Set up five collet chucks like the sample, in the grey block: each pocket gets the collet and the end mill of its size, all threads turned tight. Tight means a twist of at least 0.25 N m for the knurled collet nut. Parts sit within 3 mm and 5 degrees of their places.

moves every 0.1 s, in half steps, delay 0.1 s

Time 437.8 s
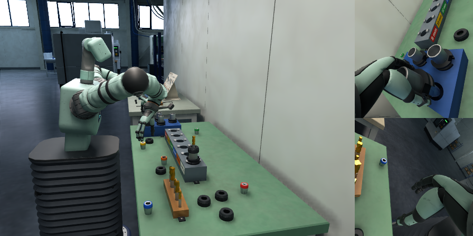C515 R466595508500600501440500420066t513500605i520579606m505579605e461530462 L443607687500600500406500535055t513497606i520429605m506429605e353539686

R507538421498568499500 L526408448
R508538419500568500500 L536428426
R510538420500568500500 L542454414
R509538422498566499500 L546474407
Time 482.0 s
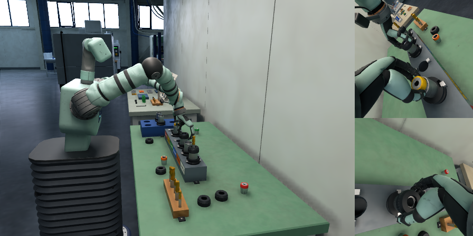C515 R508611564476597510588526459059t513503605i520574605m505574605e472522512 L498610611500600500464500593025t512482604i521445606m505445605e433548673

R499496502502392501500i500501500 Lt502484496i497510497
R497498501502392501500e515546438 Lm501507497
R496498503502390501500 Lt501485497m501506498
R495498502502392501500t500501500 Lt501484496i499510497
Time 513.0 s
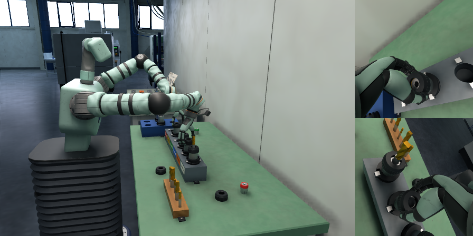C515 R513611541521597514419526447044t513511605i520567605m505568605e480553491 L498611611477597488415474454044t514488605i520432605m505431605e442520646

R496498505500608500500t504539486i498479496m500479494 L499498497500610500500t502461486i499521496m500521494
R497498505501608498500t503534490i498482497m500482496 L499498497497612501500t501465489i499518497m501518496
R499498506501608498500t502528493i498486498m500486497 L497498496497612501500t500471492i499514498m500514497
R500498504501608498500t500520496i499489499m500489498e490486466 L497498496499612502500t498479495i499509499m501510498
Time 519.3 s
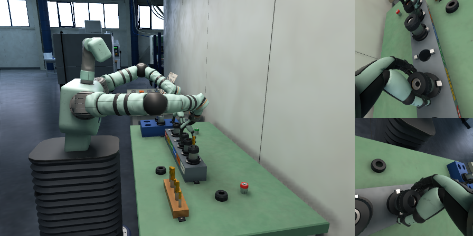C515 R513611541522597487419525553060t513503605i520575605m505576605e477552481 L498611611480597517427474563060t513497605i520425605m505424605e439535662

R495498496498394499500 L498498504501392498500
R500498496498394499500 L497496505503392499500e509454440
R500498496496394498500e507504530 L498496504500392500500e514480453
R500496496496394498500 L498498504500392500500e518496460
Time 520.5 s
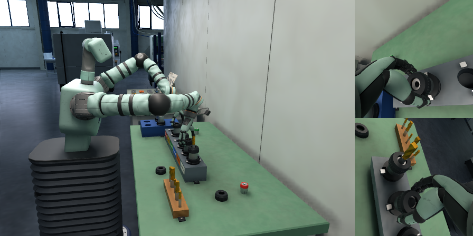C515 R513611541517597519434525429057t513504605i520574605m505574605e480554491 L498611611481597483426475437057t513496605i520426605m505426605e442518642

R496498500500506500500t501517499i499492500m500492499 L497500501500506500500t500489499i500505500m500505499
R497498501501510498500t500499500i499500500m500496500 L496498500500510500500t502475496i499512499m500511498
R497498501501534498500m500495500 L498498499500532500500t503461489i498520497m499518495
R495498502500564500500t501514498i500493499m500493499 L499498497500560500500t503461487i498520496m499519494
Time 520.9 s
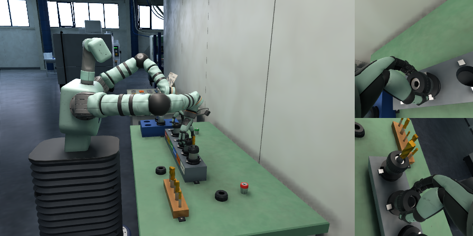C515 R513611541519597518429526435049t513508605i520570605m505569605e480554491 L498612611480597485421475444045t513489605i520432605m505431605e442519643

R496496505500588500500t502532493i499484498m499487497 L499498497499584502500t503459485i498523495m500522493
R497496505500604500500t504544485i499479496m499481494 L499498497499602502500t503461486i498522495m501521494
R498496504500612500500t504542486 L498498495499608502500t502464489i499520496m501518495
R498496504501612498500i498478496m500480494 L498498495499608502500t501470492i499516497m500515497
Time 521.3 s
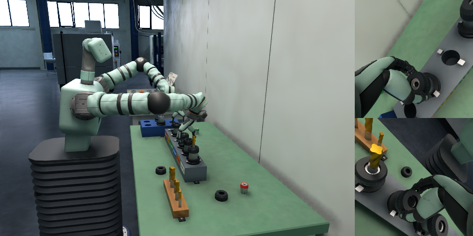C515 R513611541526597500403526497044t513511604i521568605m505568605e480553490 L498612611475597502403474505044t514489605i520433605m505433605e439526655

R498496504501612498500t504537488i497480496m500482495 L495496496497608501500t500477495i499511498m500511498
R500496504501610498500t503531491i497484497m500485496e487486463 L495496496499608502500t499483497i499508499m500508499
R501496503501610498500t503524495i498488498m500489498 L495498496499608502500t499487498i499506499m501506499
R502496501501612498500t502517497i498491499m500492499 L495498497499608502500t499489499i499505500m501504500
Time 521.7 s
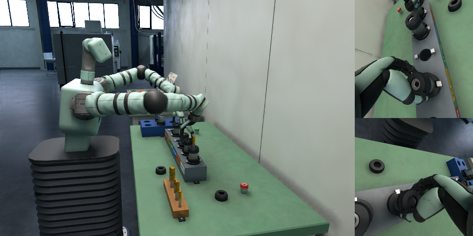C515 R513611542517597480435526571044t513511605i521567605m505568605e477550482 L498612610484597521439474575045t513491605i521433605m505433605e438539664

R504496502501612498500t502513498i499493499m500494499e484468470 L494498499499608502500t499487499i499506500m500505500
R502496501499612497500t501511499i499494500m500495499 L494496499499608502500t499479497i499510499m500509498
R503496499499612497500t501513499 L494498499501608503500t500470493i498516498m500515496e530528461
R503496499501612498500t501520497i498490499m500491498 L494498499501610503500t501465490i498519497m500518495
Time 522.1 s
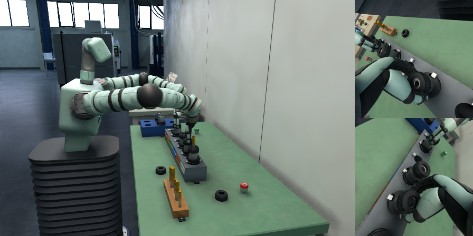C515 R513611542497596474513526596046t513509605i521568605m506568605e473543474 L498612611504597525514475596045t514490605i521432605m505432605e442550663

R502496496501612498500t502530493i498485498m500486497 L493498501502608501500i498519496
R502496496500612500500t503537488i498481496m499483495 L493498501502608501500t500467490i498518496
R501496498500612500500t503537489e498446546 L495498502502608501500t500469492i498516497m500516496
R499496497500614500500t503535490 L496496503503608499500t500473494i498513498m500513497
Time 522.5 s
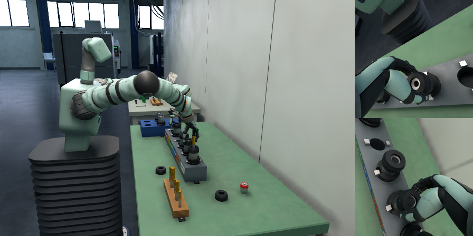C515 R513611541479597486581526553044t513511605i521567605m505567605e471532476 L498612611521597514580475555044t513490605i521433605m505433605e448554655

R500496496498614499500t503532491i497484497m500485496 L496496503503610499500t500477496i498511499m500511498
R500496496497614501500t503527494i498486498m501488498 L498496504503610499500t500481497i498509499m500509498
R498496495499614502500t502522496i498489499m501491499e508484562 L498498504501608498500t499484498i498508499m500508499
R495496496499612502500t502518497i499491499m500493499 L499498502501608498500t499486498m500507499
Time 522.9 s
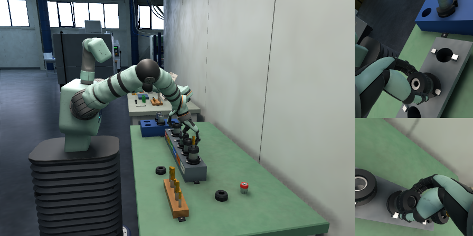C515 R513611541476597508593525472045t513510605i520567605m505567605e470522488 L498612611524597493594475477045t513490605i521433605m505432605e451557649

R495496497497612501500t502515498i498492499m500494499 L500496500501608498500t500481497i499509499m500509498e499508502
R495496497497614501500t501514498i498493499m500495499 L502496501501608498500t501473494i499513498m500513497
R495496497499614502500t502518497i499492499m500493498 L502498501501608498500t501468492i498517497m500516496
R494496499499604502500t503526495i499488499m500490498 L501496498501602498500t502467491
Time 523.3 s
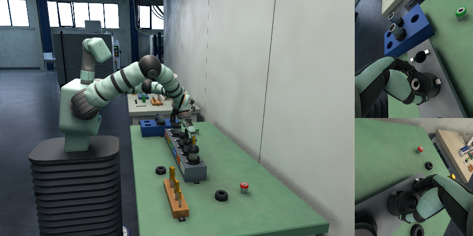C515 R513611541490597523539525411046t513509605i519567605m505567605e471519502 L498612611512597478546475415045t513490605i521433605m505432605e450559650

R495496502500564500500t504534491i499484497m500486496 L500496500501562498500t501468492
R496496500502522501500t504536490i498483497m500485496 Lt501470492i498516497m500515496
Rt505534491 L496496498498502499500t501472494i498514498m500513497
R497496501501500503500t505532491i498484497m500486496 Lt501475495i498512498m500511497
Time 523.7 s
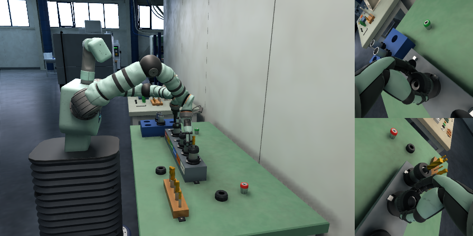C515 R513611541500597525502525403044t512510605i520567605m505567605e470519510 L498612611503597476511475404044t513490605i520433605m505433605e449566653

Rt504529493i498486498m500488497 Lt500478496i498511499m501510498
Rt504525495i498488498m501489498 Lt500481497i499510499m501509498
Rt503517498i499491499m501492499 Lt500486498i499507499m501507499
R497496501502496501500t501506500i500497500m500497500 Lt500495500i500503500m500503500
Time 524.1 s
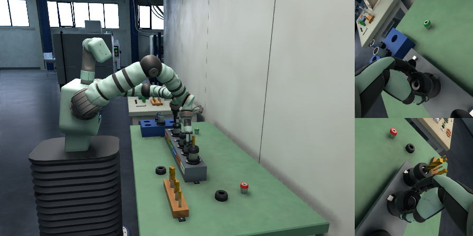C515 R513611541500597525502525403045t513510605i520567605m505567605e471519510 L498612611503597475511475404045t513490605i521433606m505432605e448566653

R497496501502488501500t500500499i501500500m499500500 L498494499t500501500i499500500m499500500
R499496502502466501500t500500499i500501500m500501500 L498492499i500499500m499499500
R500498500502442501500t500499500i500502500m500502500 L496490498500496500500t500501500i500498500m500498500
R500498500502418501500t500498500i500502500m500502500 L496488498500478500500t500502500i500498500m500498500
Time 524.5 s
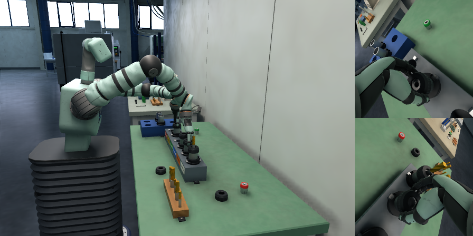C515 R513611541495597524520525405049t513508604i520569606m504569606e470519508 L498611611503597475512475404049t513492605i521431606m505431606e448566653

R499498502501402503500t499495500i500505500m500505500 L496490498500456500500t500506500i500495500m500495500
R501498503500396500500t500493500i500507500m501507500 L495488496500430500500t500509500i499490500m500490500
R501498503500396500500t500496500i500505500m501504500 L495486497500410500500t500512500i500486500m500486500
R498498504502396501500t500499500 L496484498500404500500t500514498i500486499m501485500
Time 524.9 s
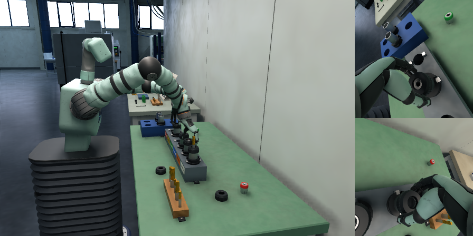C515 R514611541479597514579525444060t513502604i520575606m505575606e471520497 L498610611513597478550475417064t513499605i520423606m505423606e450559651

R498498504502396501500t500501500 L496482498500402500500t500509498i500491498
R497496505500396500500 L495482497500400500500
R496496505500396500500t500501500e499536448 L496482498500400500500
R496498505502396501500 L498480499500400500500
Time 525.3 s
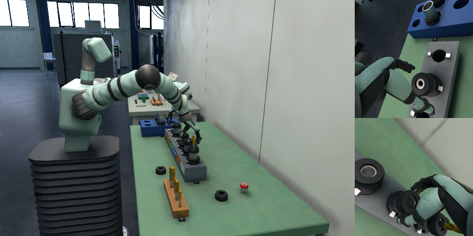C515 R514611541475597494595525517061t513502604i520576606m505575606e471527482 L498607611524597494594475475081t513510603i520414605m506411606e451550648

R496498505502396501500 L496480498500400500500
R495498502501396503500 L497476496500400500500
R492498503501396503500 L498474499500400500500e487494527
R492498503502396501500 L497472505500400500500
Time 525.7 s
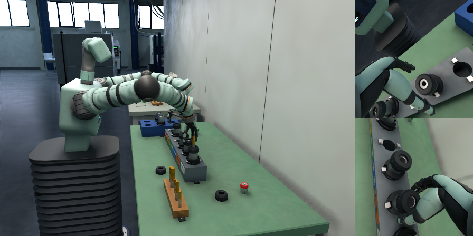C515 R513611541486596477554526580060t513503604i520576606m505575606e471536474 L498602611522597514584474549081t513510603i520414605m506411606e449546651

R492498503502396501500 L493474514497400501500
R493498501499396502500 L482480536495402502500
R493498501499396502500e518532531 L472488562493402501500
R493496501500396500500 L458498591488406501500
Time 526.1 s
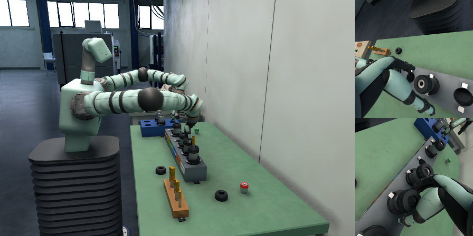C515 R513611541506596474480526594060t513503604i520576606m505575606e474546474 L495598616506597523526476594081t513511603i520414605m506411606e441542662

R493496501500396500500 L448506610485412499500
R494498499500396500500 L444512615484420497500e384496581
R495498497498396499500 L444516615487430496500
R496498494498396499500 L444518613487434494500
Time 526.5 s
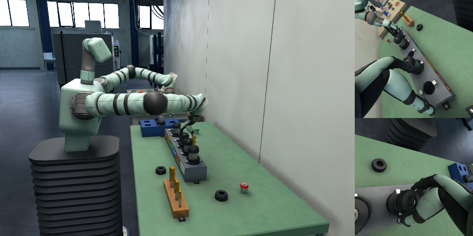C515 R513611542522597488418525551060t513503604i520576606m505575606e477552481 L484600640495599512462487592081t513511603i520414605m506411606e417540683

R497498492498396499500e512506544 L444522610487434494500
R498498495498396499500 L445528607490438493500
R498498495498404499500 L451536596493444492500
R500498496498440499500 L468546560496464494500
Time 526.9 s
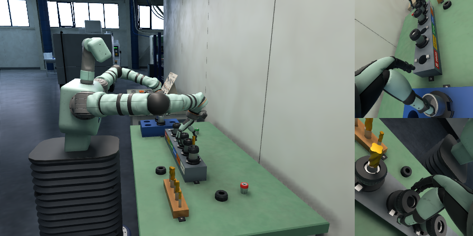C515 R512611542525597508406526477060t513503604i520576606m505575606e479553489 L473606664498600501422498563081t513511603i520414605m506411606e391540691

R500498496498480499500 L488548521499488497500
L499528502
R499498497498500499500
L497498496
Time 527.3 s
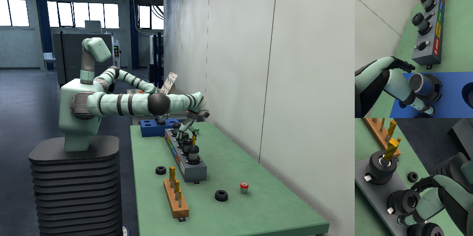C515 R513611541523597511412526461060t513503604i520576606m505575606e480554490 L470615670500600500416500555081t513511603i520414605m506411606e385542692

R496496498
hold
hold
hold
